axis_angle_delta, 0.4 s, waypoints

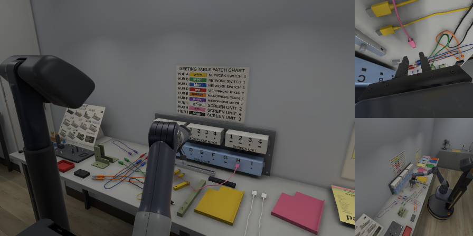R 601 265 80, 9 52 -85, -99 15 -1, 31. Base. Camera -268 -271 640, 85 45 -29, 46 -89 -1

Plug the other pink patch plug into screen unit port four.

position: -0.1 1.4 -0.9; rotation: 0.12 0.01 0.99 3.5
base: 0.0 0.0 0.0
